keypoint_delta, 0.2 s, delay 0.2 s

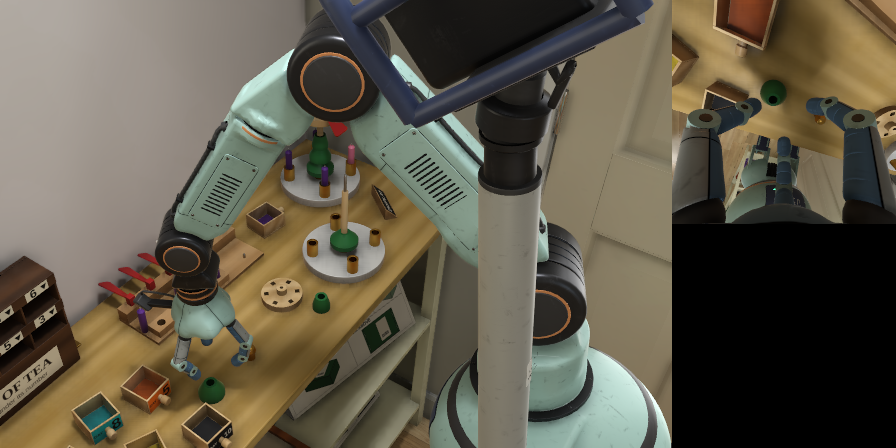R -182 958 790, 5 100 3, 62 -5 78, 58, tips 0 -38 147, 32 18 147, -32 18 147. Base. Camera 1815, 1 65 76, 100 -1 0

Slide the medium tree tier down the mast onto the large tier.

R489522479490496488494503496t500500501i500500500m499501500 B500500500
